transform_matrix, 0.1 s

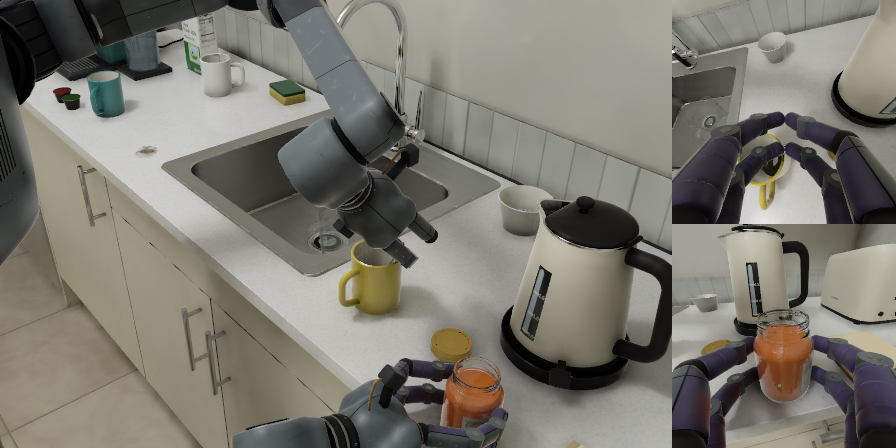R 710 -65 45, 81 55 -23, 56 -83 0, 63, tips 22 -41 176, 22 41 176, -22 41 176, -22 -41 175. L 633 168 141, 42 56 -72, 64 -74 -20, 0, tips 22 9 176, 22 -9 176, -22 -10 176, -22 10 176. Camera 605 -676 691, -8 84 -53, 100 9 0
right matrix: 0.187 0.560 0.807 0.710 0.125 -0.829 0.546 -0.065 0.974 -0.001 -0.225 0.045; gripper: 0.063; thumb: 0.022 -0.041 0.176; index: 0.022 0.041 0.176; middle: -0.022 0.041 0.176; ring: -0.022 -0.041 0.175
left matrix: 0.643 0.642 0.417 0.633 0.378 -0.740 0.557 0.168 0.666 -0.201 -0.718 0.141; gripper: 0.000; thumb: 0.022 0.009 0.176; index: 0.022 -0.009 0.176; middle: -0.022 -0.010 0.176; ring: -0.022 0.010 0.176

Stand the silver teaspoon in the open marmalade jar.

right matrix: 0.189 0.560 0.807 0.710 0.124 -0.829 0.546 -0.065 0.974 -0.003 -0.226 0.045; gripper: 0.048; thumb: 0.022 -0.023 0.172; index: 0.022 0.014 0.169; middle: -0.022 0.015 0.169; ring: -0.022 -0.016 0.169
left thumb: 0.022 0.006 0.176; index: 0.022 -0.004 0.174; middle: -0.022 -0.005 0.174; ring: -0.022 0.005 0.174
